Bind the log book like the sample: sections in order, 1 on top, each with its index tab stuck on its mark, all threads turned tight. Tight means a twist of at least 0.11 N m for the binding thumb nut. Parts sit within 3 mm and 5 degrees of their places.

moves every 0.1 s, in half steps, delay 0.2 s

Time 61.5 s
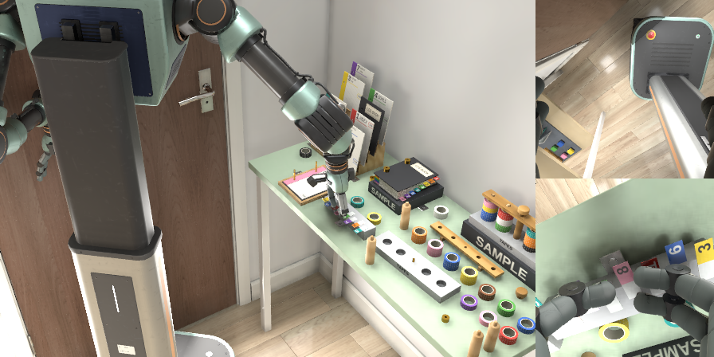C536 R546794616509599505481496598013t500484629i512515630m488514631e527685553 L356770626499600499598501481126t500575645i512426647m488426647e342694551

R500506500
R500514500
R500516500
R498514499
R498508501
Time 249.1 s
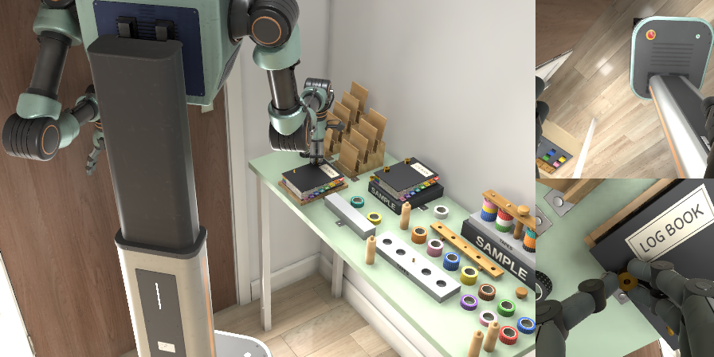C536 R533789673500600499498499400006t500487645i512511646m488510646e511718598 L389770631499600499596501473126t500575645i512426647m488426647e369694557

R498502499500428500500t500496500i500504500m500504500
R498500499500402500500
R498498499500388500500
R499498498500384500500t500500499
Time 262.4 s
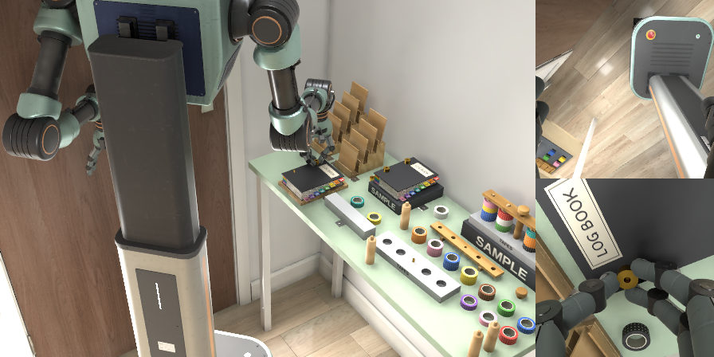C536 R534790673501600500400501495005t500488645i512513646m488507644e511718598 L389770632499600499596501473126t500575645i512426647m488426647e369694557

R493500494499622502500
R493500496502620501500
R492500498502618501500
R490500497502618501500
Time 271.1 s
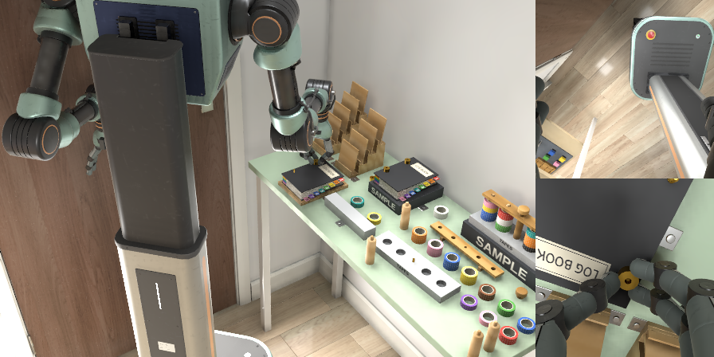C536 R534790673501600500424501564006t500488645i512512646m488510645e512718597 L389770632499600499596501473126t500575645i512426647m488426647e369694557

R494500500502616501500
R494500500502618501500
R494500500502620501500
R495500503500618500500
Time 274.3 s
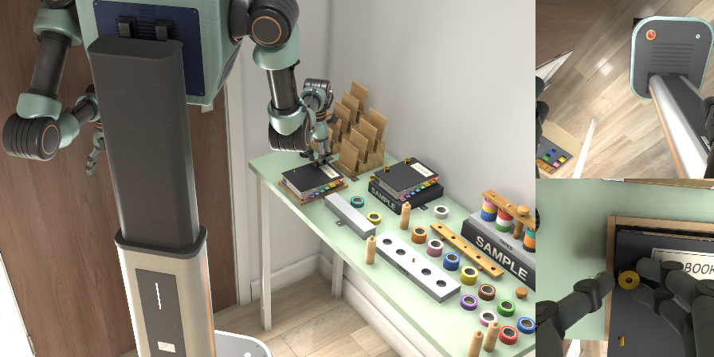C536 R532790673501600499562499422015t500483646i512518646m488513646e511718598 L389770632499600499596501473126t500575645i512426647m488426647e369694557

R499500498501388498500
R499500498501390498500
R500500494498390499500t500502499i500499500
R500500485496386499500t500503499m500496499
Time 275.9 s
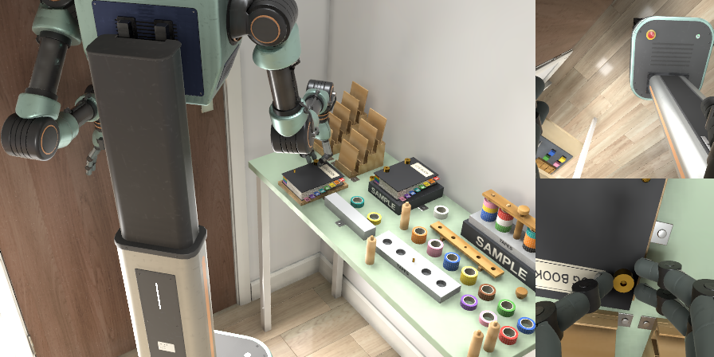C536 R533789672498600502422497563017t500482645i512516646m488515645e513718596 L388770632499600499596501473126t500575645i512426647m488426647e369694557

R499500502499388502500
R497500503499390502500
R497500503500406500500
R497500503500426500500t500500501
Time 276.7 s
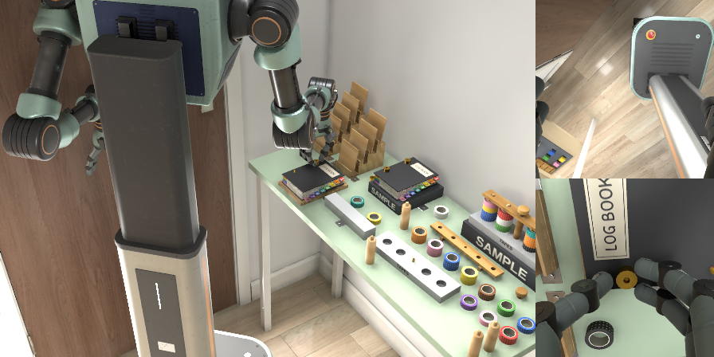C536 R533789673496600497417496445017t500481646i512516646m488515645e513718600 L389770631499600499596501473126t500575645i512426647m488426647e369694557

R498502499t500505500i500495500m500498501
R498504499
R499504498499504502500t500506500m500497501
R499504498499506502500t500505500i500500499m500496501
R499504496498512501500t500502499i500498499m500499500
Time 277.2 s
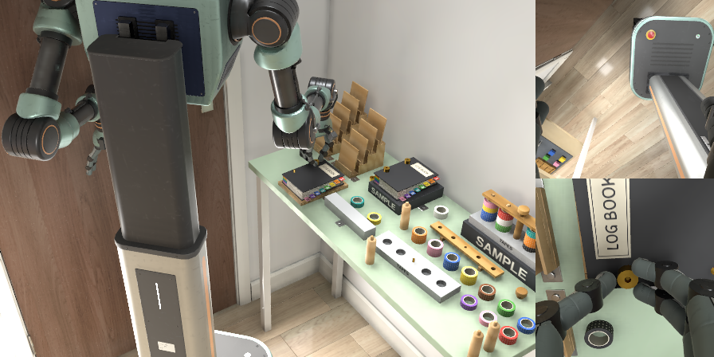C536 R533789674497600498417496445012t500485646i512514647m488514646e513718600 L389770631499600499596501473126t500575645i512426647m488426647e369694557

R499504496498524499500t500506497i500494498m500496498
R499504496500548500500t500510495i500489496m500494496
R499504496500572500500t500511495i500489496m500492496
R500502494499598502500i500489496
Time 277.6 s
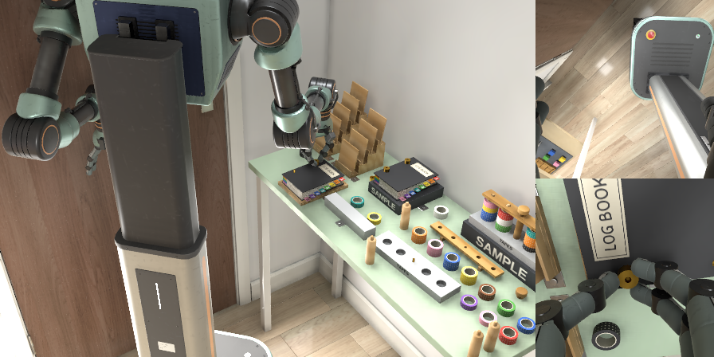C536 R534790674496600498410496456008t500487645i512513646m488511646e514718600 L389770631499600499596501473126t500575645i512426647m488426647e369694557

R498502493499614502500m500494498
R498502493500618500500
R495502495500620500500
R495502495500620500500
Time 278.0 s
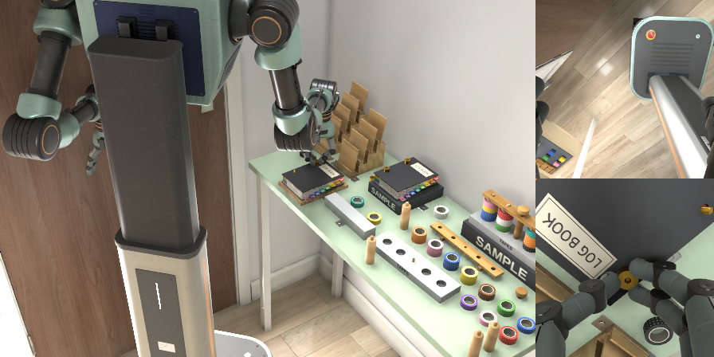C536 R534790673495600501403495523006t500488644i512512646m488510645e514718598 L389770631499600499596501473126t500575645i512426647m488426647e369694557

R493502496500616500500
R493502496502618501500
R492502498502616501500
R492502498502616501500
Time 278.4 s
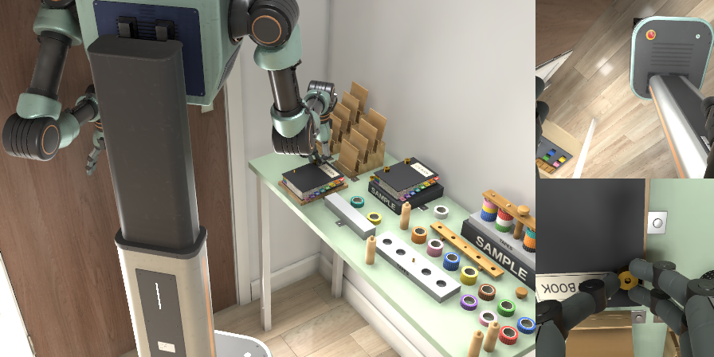C536 R534790672499600504453496588006t500488644i512512646m488510645e513718595 L389770631499600499596501473126t500575645i512426647m488426647e369694557

R494502500502616501500
R494502500502618501500
R493500502500618500500
R495502503500618500500
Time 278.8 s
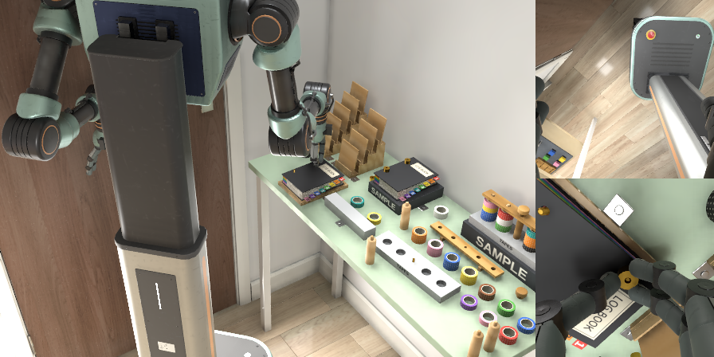C536 R533790672503600505533495594006t500488644i512512646m488510645e511719594 L389770631499600499596501473126t500575645i512426647m488426647e369694557

R495502503502620501500
R495502505502624501500
R496502505502620501500
R498500506501620498500
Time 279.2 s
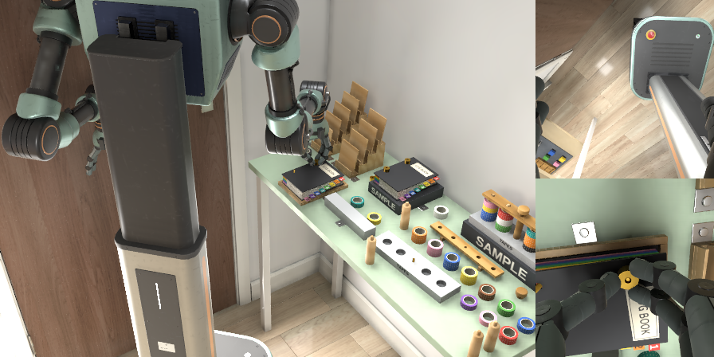C536 R532790672505600501593495537006t500488644i512512646m488510645e509719596 L389770631499600499596501473126t500575645i512426647m488426647e369694557

R501500504501622498500
R501500504502622499500
R501500502502622501500
R503500503500610500500
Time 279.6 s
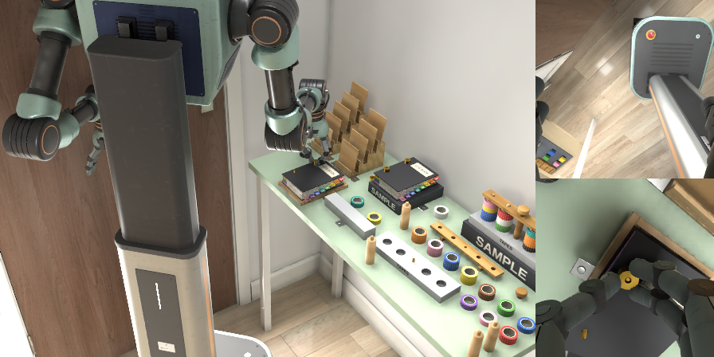C536 R532790673505600497593494464006t500488644i512512646m488510646e508718599 L389770631499600499596501473126t500575645i512426647m488426647e369694557

R504500501500592500500
R502500501501572498500
R500500500500562500500
R501500498500552500500
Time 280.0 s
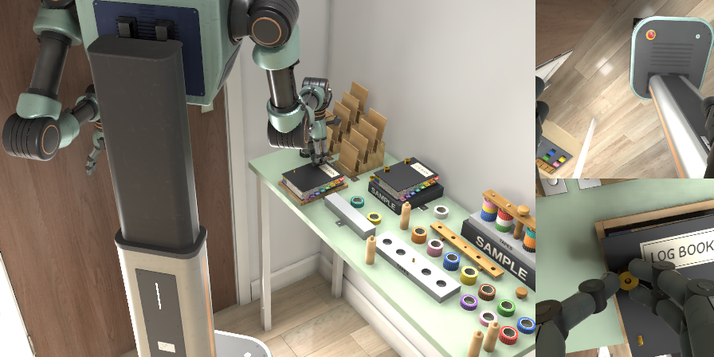C536 R533790674502600495535495406006t500488644i512511646m488511646e510718601 L389770631499600499596501473126t500575645i512426647m488426647e369694557

R501500498500542500500
R499500498500530500500
R499500498
Rt500514495i500491497
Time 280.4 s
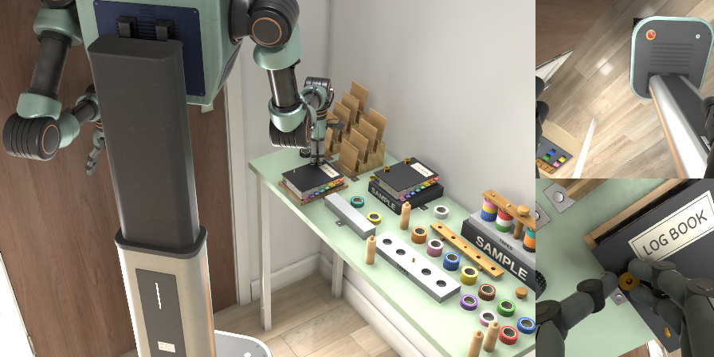C536 R533790674500600495501495400009t500486645i512511646m488511646e511718602 L389770632499600499596501473126t500575645i512426647m488426647e369694557

Rt500514494
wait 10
R499498498499500498500t500512495i500493497m500494497
R499498498499494498500t500505498i500499499m500499499
R497498497500480500500t500498499i500505500m500504500
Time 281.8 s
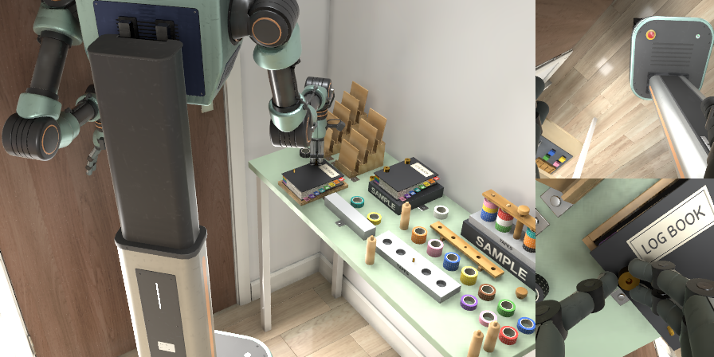C536 R533790674500600495498495400009t500485646i512511646m488511646e512718601 L389770631499600499596501473126t500575645i512426647m488426647e369694557

R497498497500464500500t500496500i500506501m500506501
R497498497500442500500t500495500i500507501m500506501
R498496499500426500500t500497501i500505501m500504501
R498498499500416500500t500499500i500502500m500501500
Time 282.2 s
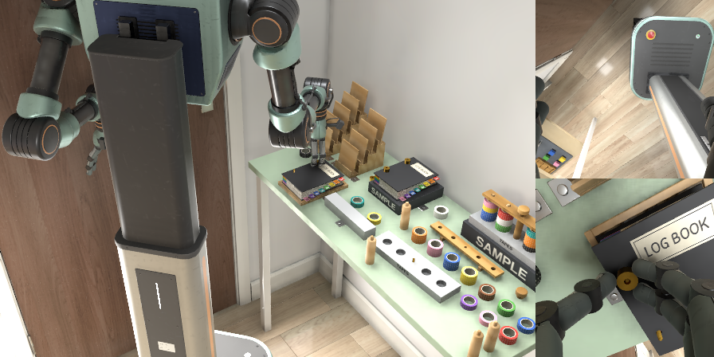C536 R533790673501600495518495402015t500483645i512515646m488515646e511718601 L389770632499600499596501473126t500575645i512426647m488426647e369694557

R498498499500414500500
R497498497500422500500i500499500
R499498496500434500500
R499498498500458500500
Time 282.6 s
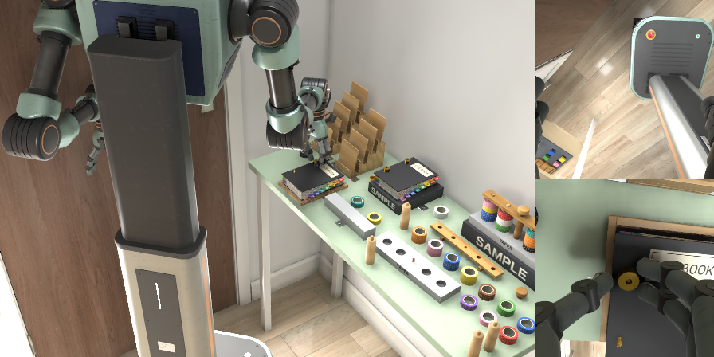C536 R532790674504600496570495429019t500481645i512518647m488517646e509718600 L389770632499600499596501473126t500575645i512426647m488426647e369694557

hold
hold
hold
R501502498t500504500i500494500m500496500
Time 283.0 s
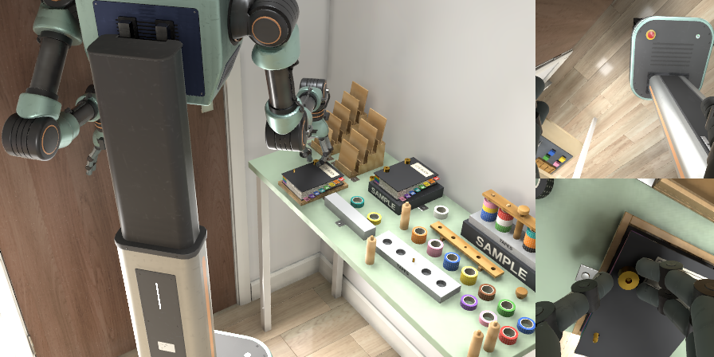C536 R532790673504600497586495449019t500482645i512517647m488517646e509718599 L389770631499600499596501473126t500575645i512426647m488426647e369694557

R501502498
R501500498500502500500t500504500m500496500
R498502499500506500500t500504500i500498499m500495500
R498502499500512500500t500501500m500498500
R498502499500520500500t500507497i500494497m500496498
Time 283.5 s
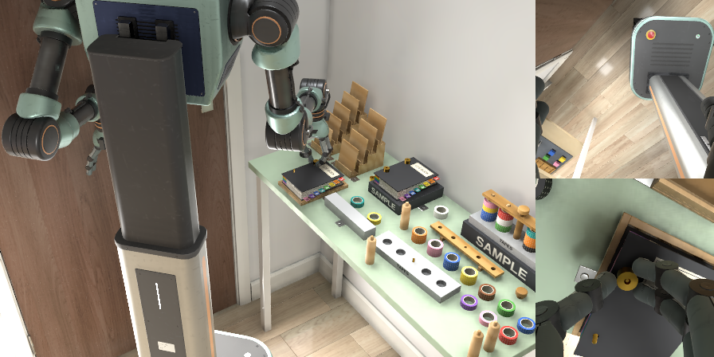C536 R532790673505600497585495448012t500484645i512514647m488514646e509718599 L389770631499600499596501473126t500575645i512426647m488426647e369694557

R500500500500534500500t500513494i500488496m500490496
R500500500500548500500t500518491i500485494m500486494
R500500500500554500500
R500500500500554500500i500487495
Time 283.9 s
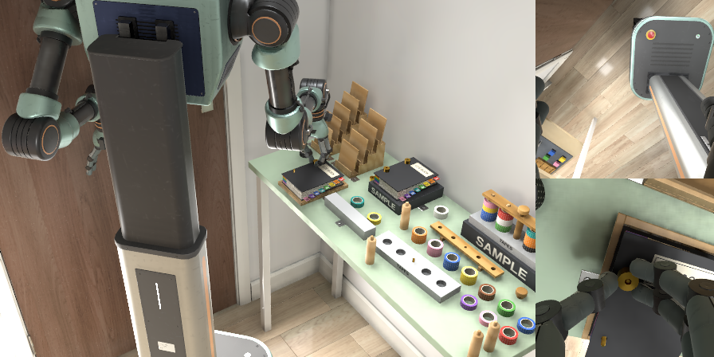C536 R532790673504600497577494436008t500487645i512512646m488513646e509718600 L389770631499600499596501473126t500575645i512426647m488426647e369694557

R501498498500560500500
R499498498500564500500
R499498498500562500500m500486494
R497500497500558500500
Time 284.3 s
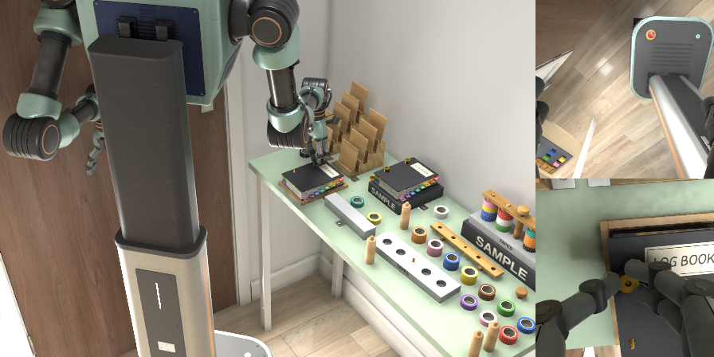C536 R533790674503600495545494411004t500488644i512508645m488512646e510718601 L389770632499600499596501473126t500575645i512426647m488426647e369694557

R497500495500548500500
R497500495500538500500
R495500495500522500500
hold
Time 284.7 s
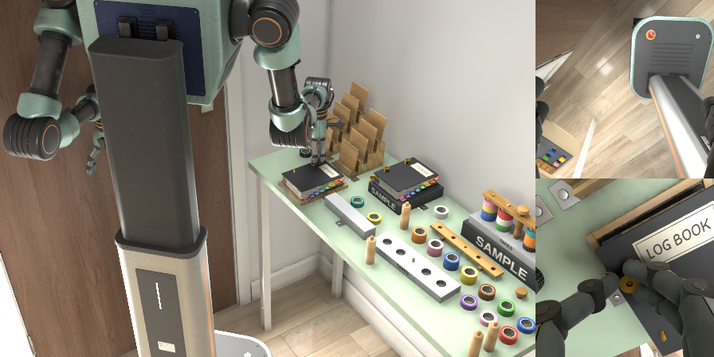C536 R533790674500600495507495400007t500486645i512507645m488514646e511718602 L389770632499600499596501473126t500575645i512426647m488426647e369694557

hold
R495498496m500485494
R495496496499502498500t500514494i500496498m500489496
R495496496499498498500t500504498i500505500m500497499
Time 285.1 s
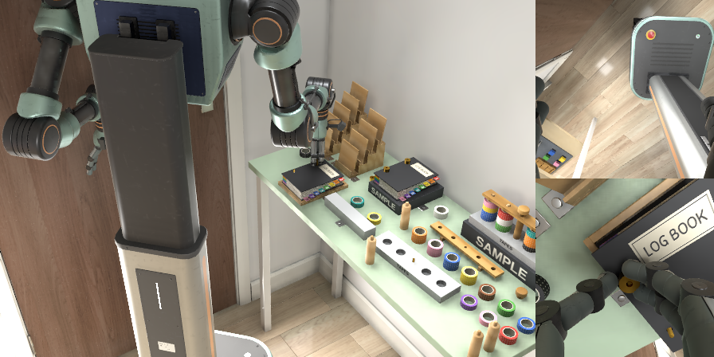C536 R533790674499600495498495400008t500485645i512506645m488514646e512718601 L389770632499600499596501473126t500575645i512426647m488426647e369694557

R495498496498494499500t500497500i500510501m500502500
R495498496498482499500t500496500i500511501m500503500
R494498498500464500500t500496500i500510501m500504500
R496498499500442500500i500506501m500503500
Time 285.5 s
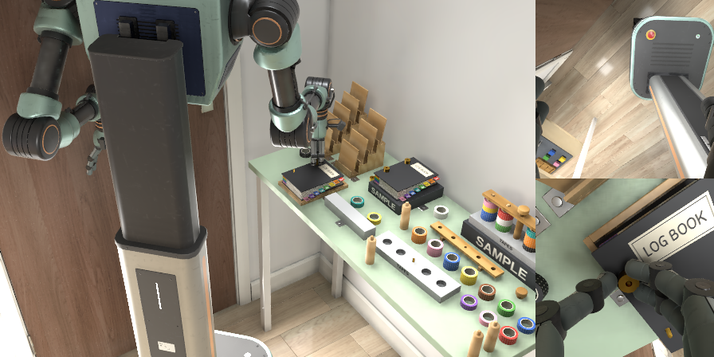C536 R533790674500600495501495400010t500485645i512510645m488515646e512718601 L389770632499600499596501473126t500575645i512426647m488426647e369694557

R499498498500426500500i500501500m500501500
R499498498500418500500i500499500
R499498498500420500500
R499498498500424500500
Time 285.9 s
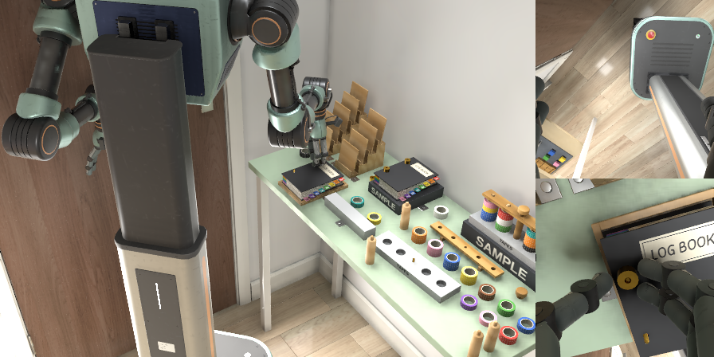C536 R532790673502600495539495408020t500481645i512519646m488518646e510718601 L389770631499600499596501473126t500575645i512426647m488426647e369694557

R499500498500434500500
R499500498500458500500
hold
hold
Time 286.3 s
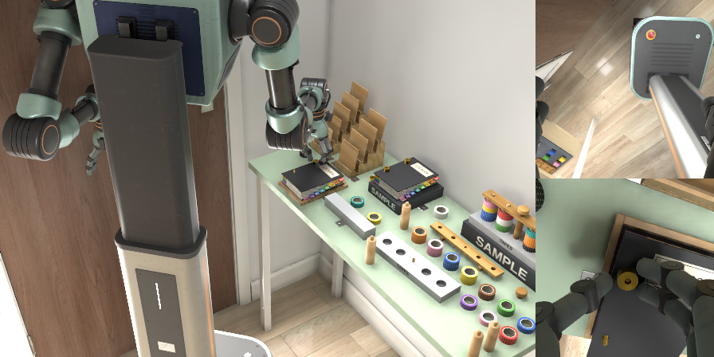C536 R532790673504600497581495442020t500481645i512518646m488518646e509718600 L389770631499600499596501473126t500575645i512426647m488426647e369694557

hold
Rt500504500i500496500m500496500
R500500500
R500500500500502500500t500504500m500496500
R499500498500506500500t500504500i500496500m500496500
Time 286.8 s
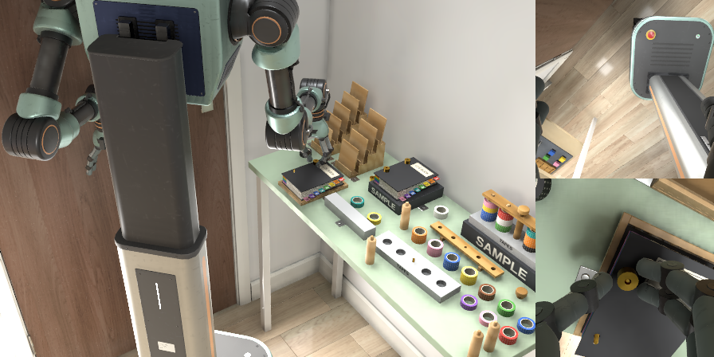C536 R532790673504600497585495447019t500481645i512517646m488517646e509718600 L389770631499600499596501473126t500575645i512426647m488426647e369694557

R499500498500512500500t500504500i500496500m500496500
R501500498500520500500t500504500m500496500
R500500500500534500500t500503499i500499499m500498499
R500500500500546500500t500510495i500494497m500493497
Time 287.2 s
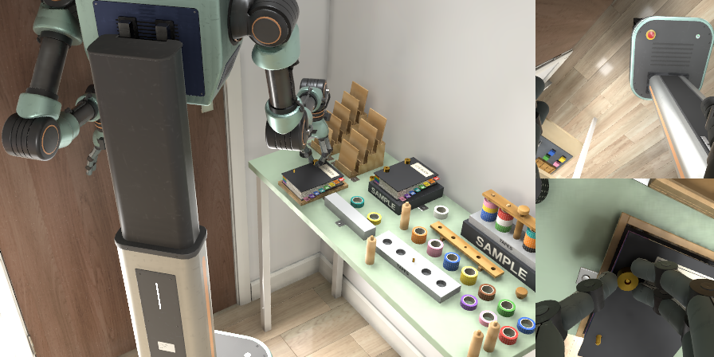C536 R532790673504600497582494444010t500486645i512513646m488513646e509718600 L389770631499600499596501473126t500575645i512426647m488426647e369694557

R500500500500552500500t500516492i500489495m500488495
R501500498501552498500t500517491i500488495m500486494
R501500498501556498500t500517492i500487495
R501500498500562500500
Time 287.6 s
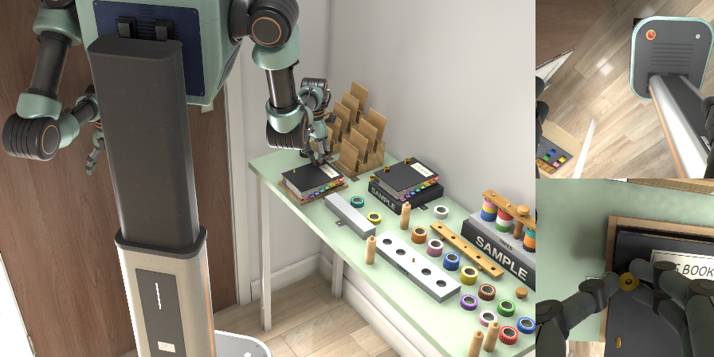C536 R532790674503600495562494422007t500488645i512512646m488512646e510718601 L389770631499600499596501473126t500575645i512426647m488426647e369694557

R499500498502562501500m500486494
R497500497502558501500i500491496m500485494
R497500497500548500500
R497500497500536500500
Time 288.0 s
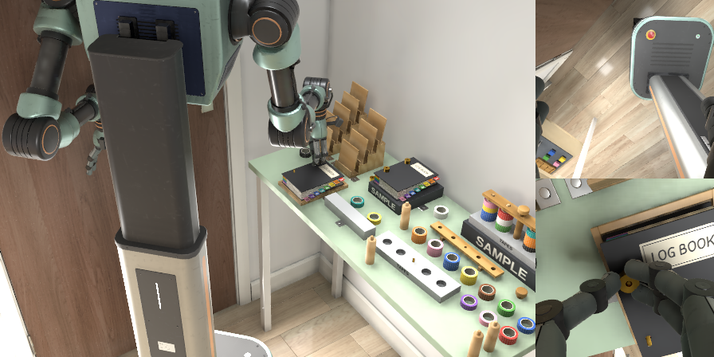C536 R533790674502600495524494403005t500489644i512508645m488513646e511718602 L389770632499600499596501473126t500575645i512426647m488426647e369694557

R497500497500522500500
hold
R495500496
R495500496498504499500
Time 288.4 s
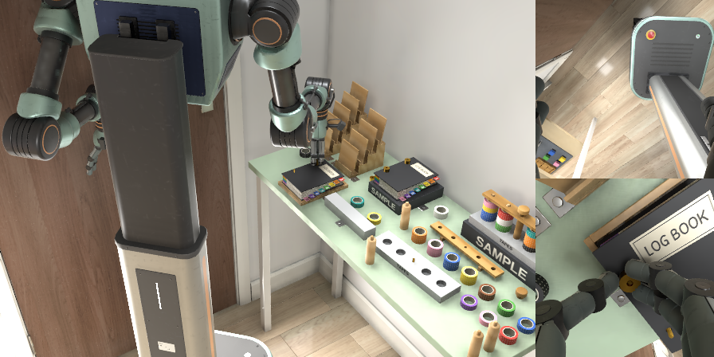C536 R533790674500600495499495400007t500486646i512509645m488513646e512718601 L389770632499600499596501473126t500575645i512426647m488426647e369694557

Rm500485494
R495498496t500513493i500495497m500490496
R495498496498502499500t500503498i500503500m500498499
R495498496498500499500t500496500i500508501m500503500
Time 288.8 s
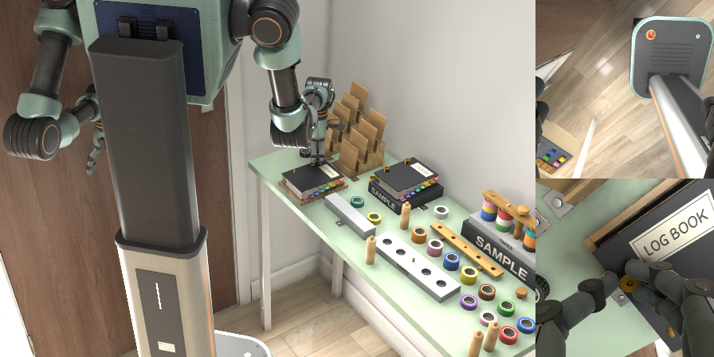C536 R533790674500600495499495400008t500486646i512509645m488513646e512718601 L389770632499600499596501473126t500575645i512426647m488426647e369694557

R495496496498494499500t500495500i500509501m500504500
R496496499501480498500i500508501m500505500
R498498499501464498500i500504501m500503500
R498500499500448500500t500499500i500501500
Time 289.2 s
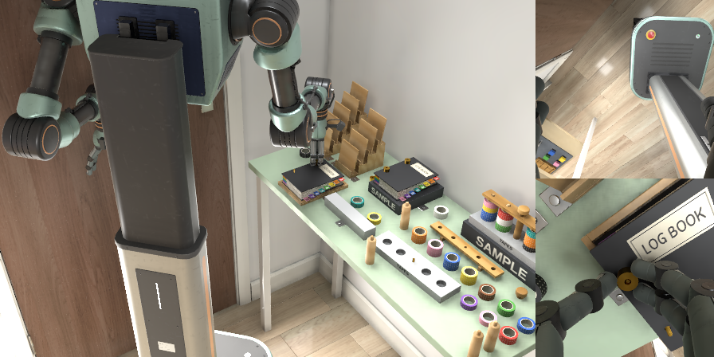C536 R533790673500600494500494400014t500484645i512515646m488515646e511718601 L389770631499600499596501473126t500575645i512426647m488426647e369694557

R499498498500436500500i500499500
R499498498500428500500
R499498498500430500500
R499500498500430500500
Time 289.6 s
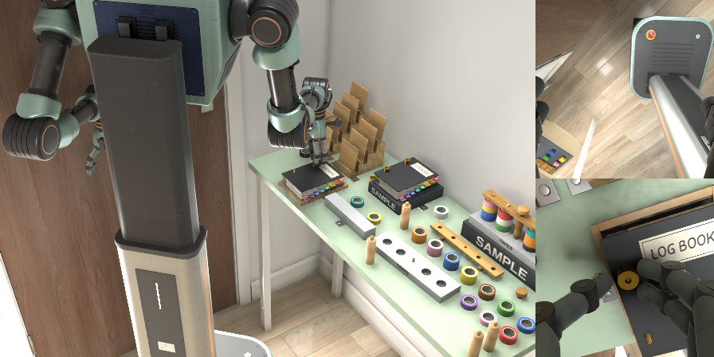C536 R533790673502600495535495407020t500481645i512519646m488518646e510718601 L389770632499600499596501473126t500575645i512426647m488426647e369694557

R499500498500436500500
R499498498500460500500
hold
hold
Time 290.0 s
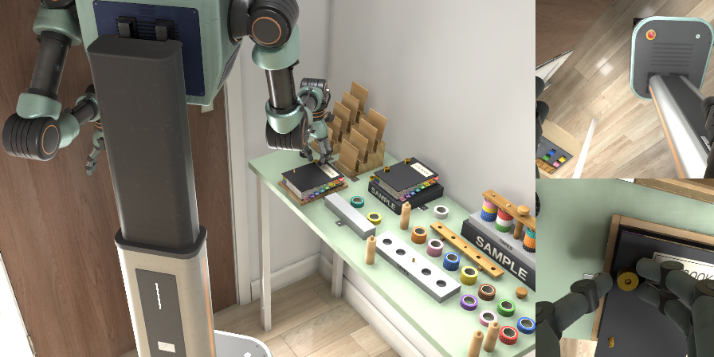C536 R532790673504600497576495435020t500481645i512518646m488518646e509718600 L389770631499600499596501473126t500575645i512426647m488426647e369694557

hold
R500500500t500505500i500496500m500496500
R500502500
R500500500500502500500i500496500
R498500499500506500500t500505500i500496500m500496500
